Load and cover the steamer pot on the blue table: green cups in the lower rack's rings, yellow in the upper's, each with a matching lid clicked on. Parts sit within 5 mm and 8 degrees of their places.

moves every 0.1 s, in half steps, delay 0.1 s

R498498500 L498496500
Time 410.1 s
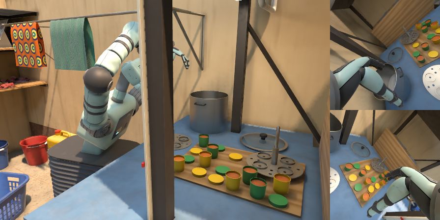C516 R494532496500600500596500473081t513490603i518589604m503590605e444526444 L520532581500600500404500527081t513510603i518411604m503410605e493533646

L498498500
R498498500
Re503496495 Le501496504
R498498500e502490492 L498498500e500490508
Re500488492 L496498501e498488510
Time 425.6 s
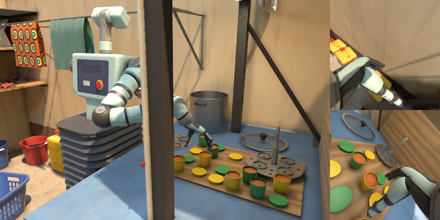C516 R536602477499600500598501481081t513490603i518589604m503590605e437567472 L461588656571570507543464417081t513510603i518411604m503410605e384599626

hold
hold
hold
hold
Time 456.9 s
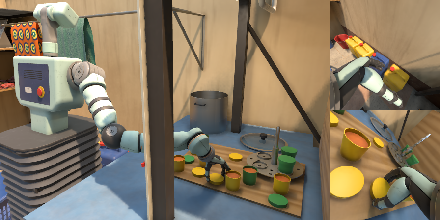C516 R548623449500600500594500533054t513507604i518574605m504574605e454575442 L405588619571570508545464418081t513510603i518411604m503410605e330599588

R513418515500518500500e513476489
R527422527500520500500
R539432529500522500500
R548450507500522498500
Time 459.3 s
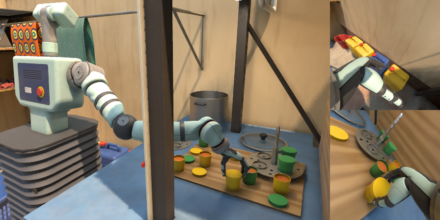C516 R561613438500600500600500496052t512509605i519573605m503573605e465568444 L405588619572569508545464418081t513510603i518411604m503410605e330599588

R498520500
hold
hold
R496490499
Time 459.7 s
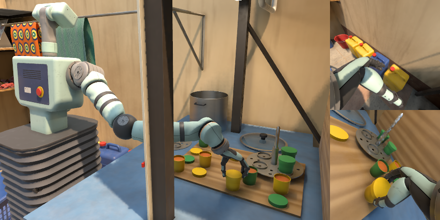C516 R561614439501600500600499496052t511509605i519573605m503573605e465568445 L405588619572569508544464418081t513510603i518411604m503410605e330599588

R495462503502498502500
R495430523502496500500
R486414546500494498500
R476420568500492498500e492492488
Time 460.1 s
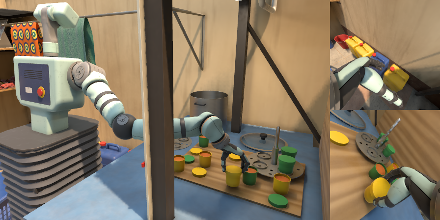C516 R561607441500600500600500498052t511509605i519573605m503573605e464566442 L406588619571570508545464418081t513510603i518411604m503410605e330599588

R473438584500492500500e497500497
R475458595502492502500
R474474599502492500500
R471484600502492500500
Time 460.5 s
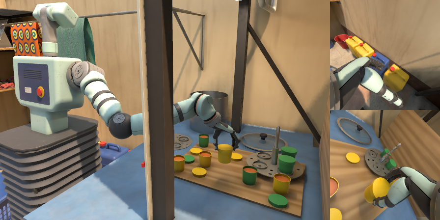C516 R556594458500600500600500503052t511509605i519573605m503573605e463565440 L405588619571569508545464418081t513510603i518411604m503410605e330599588

R469492602502492500500
R469494602500492500500
R469494602500492500500
R467494601502492500500
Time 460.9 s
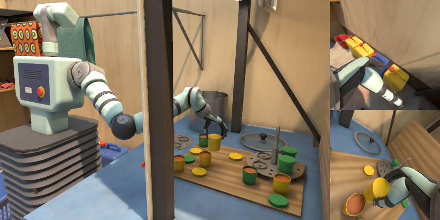C516 R550593480501600499600499509052t511509605i519573605m503573605e464567443 L405588619571570508545464418081t513510603i518411604m503410605e330599588

R467494601502492500500
R467494601502492500500
R465494599502492502500e528510539
R464494598502492502500
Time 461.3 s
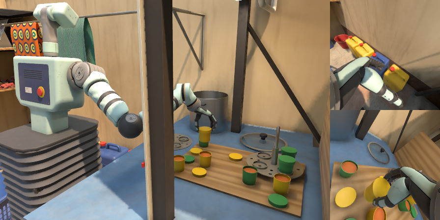C516 R544593503501600500599499514052t511509605i519573605m503573605e469568448 L405588619571570508545464418081t513510603i518411604m503410605e330599588

R462494598502492500500
R460496596500492500500
R458496595500492500500
R456494595502492500500
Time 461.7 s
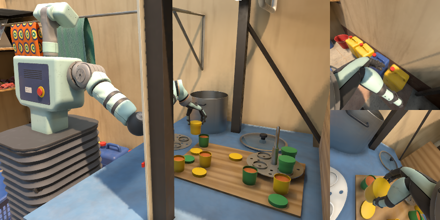C516 R536593524500600499598500520052t511509605i519573605m503573605e476570458 L405588619571570508545464418081t513510603i518411604m503410605e330599588

R452494594502492500500
R448496593502492500500t504540487
R445500590502492500500
R438510582500492500500e504528566
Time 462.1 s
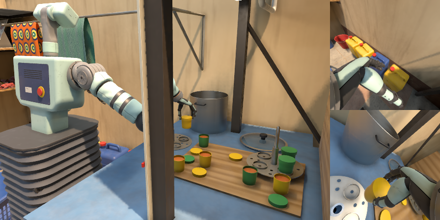C516 R526593545500600500597500525052t511509605i519573605m503573605e482572472 L405588619571570508545464418081t513510603i518411604m503410605e330599588

R432520573500492500500e493534560
R428534556502492500500
R428548537502492500500
R447548517502494500500
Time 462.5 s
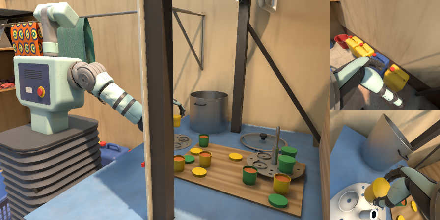C516 R512598562500600500595500531052t511509605i519573605m503573605e480578484 L405588619571570508545464418081t513510603i518411604m503410605e330599587

R473540502502496500500
R488522497
hold
hold
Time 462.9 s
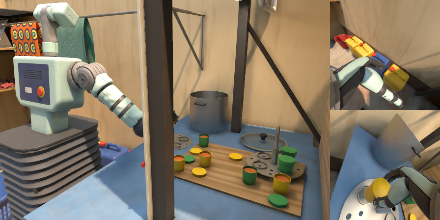C516 R505607564500600500594500534052t511509605i519573605m503573605e476583483 L405588619571570508545464418081t513510603i518411604m503410605e330599587

hold
R497510503
R497524505498500500500
R497526503
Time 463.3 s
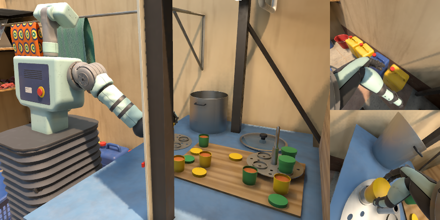C516 R505610564500600500594500534052t511509605i519573605m503573605e476583483 L405588619571570508545464418081t513510603i518411604m503410605e330599587

R498520502
R496512499
R496508499
hold
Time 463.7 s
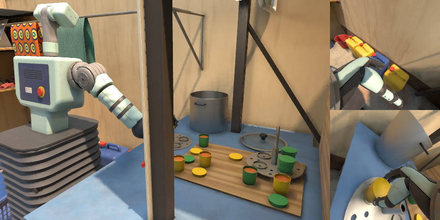C516 R505615565500600500594500534052t511509605i519573605m503573605e475584483 L405588619571570508545464418081t513510603i518411604m503410605e330599587

R498498500
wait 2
Rt502521497i499486499m501493499
R498496500t501500500i500499500m500499500
R498494500t500499500i500501500m500501500
Rt500499500i500502500m500502500
R498494500t500499500i500502500m500502500
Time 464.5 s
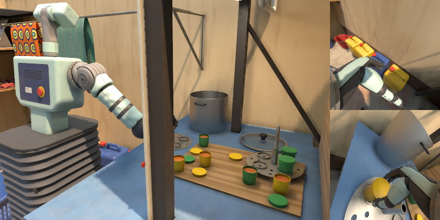C516 R505615565500600500594500534055t511506604i519574605m503574605e475584483 L405588619571570508545464418081t513510603i518411604m503410605e330599588

R498490498t500499500i500503500m500503500
R502472490t501491499i500508500m500508500
R509458479500502500500t501487499i499511500m500513500
R525464452500504500500t501485498i499510499
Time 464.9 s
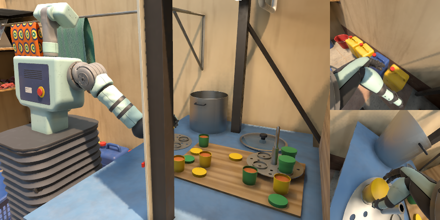C516 R505612564500600500594500534062t511504604i519578605m503578605e475583483 L405588619571570508545464418081t513510603i518411604m503410605e330599587

R542478423500504500500t501490499i499506499e511466433
R551486411500506500500e505460421
R551492411500506500500m500501500
R551494411500506500500
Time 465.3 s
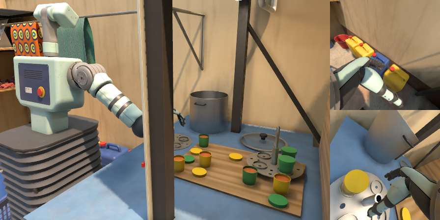C516 R514607550500600500595500531081t512489603i518588605m503589605e477577470 L405588619571570508544464418081t513510603i518411604m503410605e330599587

R551494411498506500500
R551496411498508500500
R549498411500508500500
R549496411500506498500
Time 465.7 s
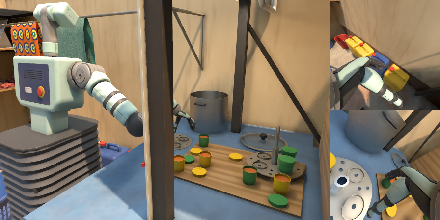C516 R525607530499600500596501526081t512489603i518589604m503589605e474570455 L405588619571569508545464418081t513510603i518411604m503410605e330599588

R548496414498506498500
R538496433
R525496454500504500500
R512496476
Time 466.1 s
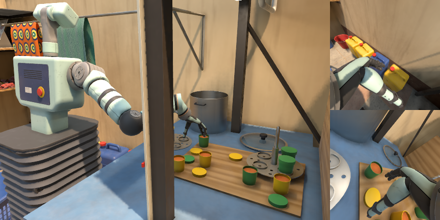C516 R536607512499600500597501523081t512489603i518589604m503589605e470564446 L405588619571569508545464418081t513510603i518411604m503410605e330599588

hold
R498496500498500498500
hold
hold
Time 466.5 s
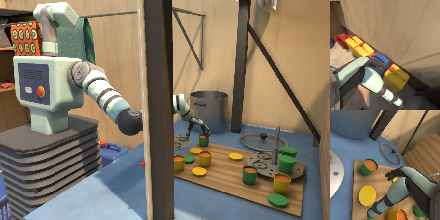C516 R538607509500600500598500522081t512489603i518589604m503589605e469564445 L405588619571570508545464418081t513510603i518411604m503410605e330599588

R496522499t500507502i500497501m500497500
R494548499t500510501i500495501m500495500
R496560499t500509501
R496558501i500495500m500495500
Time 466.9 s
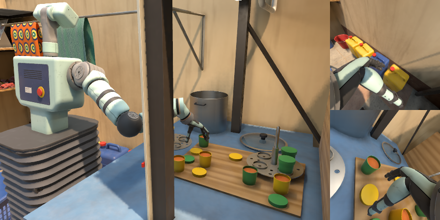C516 R537612509500600500598500521080t513494604i518586605m503587605e468567446 L405588619571570508545464418081t513510603i518411604m503410605e330599588

R496546501t500504500i500495500m500495500
R496532499t500505500m500495500
R498518500t500505500i500495500m500495500
R498508500t500505500i500495500m500495500
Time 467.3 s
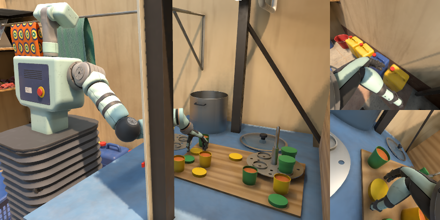C516 R537623509500600500598500522067t513501604i518580605m503581605e465572448 L405588619571570508545464418081t513510603i518411604m503410605e330599588

R498500500t500505500m500495500
Rt500505500i500495500m500495500
Rt500505500i500495500m500495500
Rt500499500i499500500m500495500
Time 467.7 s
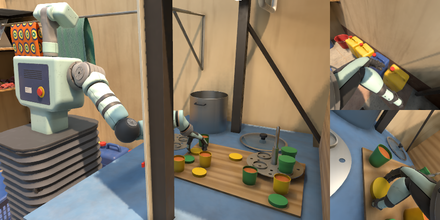C516 R537625509500600500598500522057t512506604i518575605m503576605e465573449 L405588619571570508545464418081t513510603i518411604m503410605e330599588

R498492500t500499500i500501500m500495500
R498472498t500503500i500498500m500499500
R500450492t501513500i500492500m500499500
R502436472t501521498i500488499m500497499
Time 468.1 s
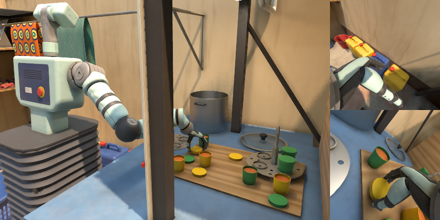C516 R537621509500600500598500522057t513505604i518574605m503573605e465572448 L405588619571570508545464418081t513510603i518411604m503410605e330599588

R505430452t501521497i499487499m500494499
R509438434t501520497i499486499m500493499
R513452423m501492499
R515464415
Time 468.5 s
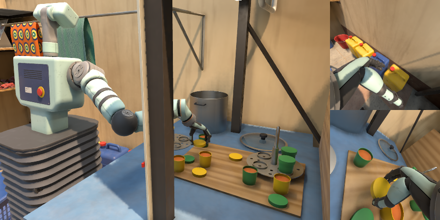C516 R539608497500600500598500522053t513508604i518574605m503574605e465562440 L405588619571569508545464418081t513510603i518411604m503410605e330599588

R515476415500500500500
R511486431
R507490452
R501494476
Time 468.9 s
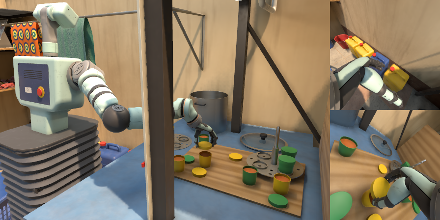C516 R542604481500600500598500522053t513508604i518574605m504574605e460556433 L405588619571570508545464418081t513510603i518411604m503410605e330599588

hold
R498496500
R498496500
R498500500t501524496i500483499m500491499
R496514501t503536491i499475497m500486498
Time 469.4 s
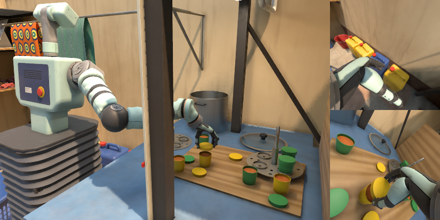C516 R543604479500600500598500522053t513508604i518574605m504574605e459555432 L405588619571570508545464418081t513510603i518411604m503410605e330599588

R494528501t503539489i499473496
R496532499t504541488i499472495m500484498
R496526499m501485497
R498518502
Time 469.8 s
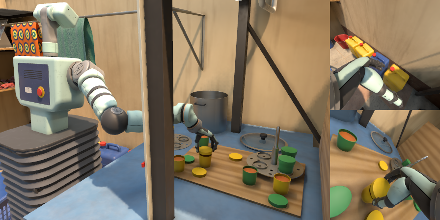C516 R542610479500600500598500522052t512508604i518572605m503573605e458559433 L405588619571570508545464418081t513510603i518411604m503410605e330599588

R498514500
R497512497
R496510499
R498516500
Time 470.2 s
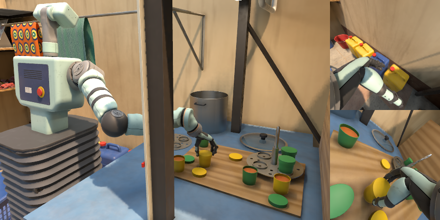C516 R542613479500600500598500522052t512508605i519572605m503573605e458561434 L405588619571569508545464418081t513510603i518411604m503410605e330599588

R498518500
R498518498
R498518498
hold
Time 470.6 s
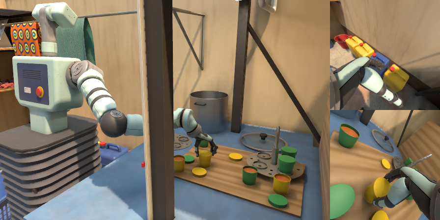C516 R542614480501600500598499522052t512508604i519572605m503573605e458562435 L404588619572569508544464418081t513510603i518411604m503410605e330599588

hold
R498490500
R496466509
R492452545500502500500
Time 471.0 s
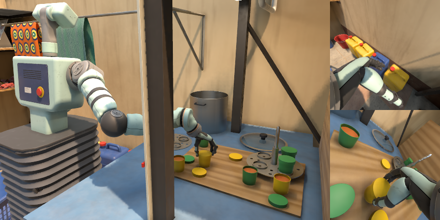C516 R542613480500600500598500522052t512508605i519572605m503573605e458561434 L405588619571570508545464418081t513510603i518411604m503410605e330599588

R480452578500504500500
R470462596500504500500
R466474597500504500500
R460486594500504500500
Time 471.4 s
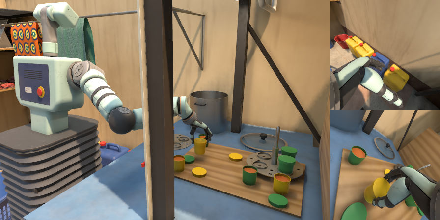C516 R538605497500600500598500519052t512508605i519572605m503573605e463559437 L405588619571570508545464418081t513510603i518411604m503410605e330599588

R453492592
R445496588502502500500e526526541
R438498582502504500500
R431502579500504500500
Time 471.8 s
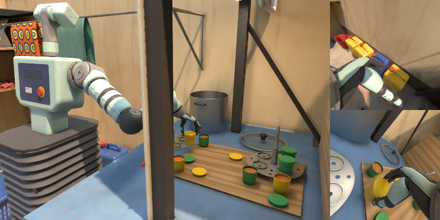C516 R528604517500600500599500516052t512508605i519572605m503573605e470563445 L405588619571570508545464418081t513510603i518411604m503410605e330599588

R428506572500504500500
R443510553
R460510532
R478506516
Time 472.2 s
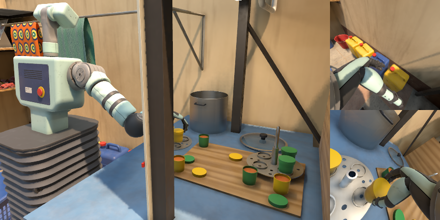C516 R515607531501600500599499513052t512508605i519572605m503573605e473570454 L405588619571570508545464418081t513510603i518411604m503410605e330599588

hold
hold
hold
hold
R498496500500502500500
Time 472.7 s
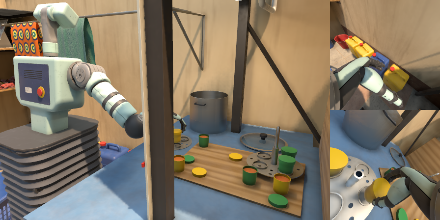C516 R513608532500600500599500514052t512508605i519572605m503573605e473572456 L405588619571570508545464418081t513510603i518411604m503410605e330599588

R498496498
hold
hold
hold
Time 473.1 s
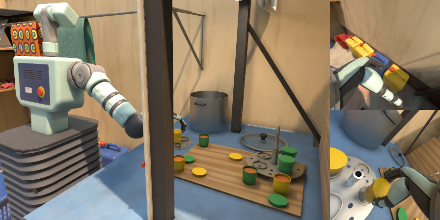C516 R513608532500600500599500513052t512508605i519572605m503573605e473572456 L405588619571570508545464418081t513510603i518411604m503410605e330599588

R496510501
R493524505
R495526503
R496522501
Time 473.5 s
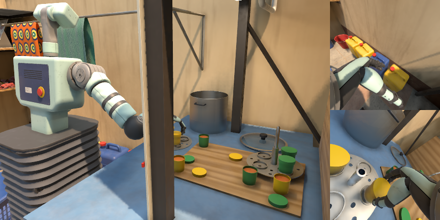C516 R513612533500600500599500513052t512508605i519572605m503573605e472573457 L405588619571570508545464418081t513510603i518411604m503410605e330599588

R496514499
R498506500
R498500500
hold
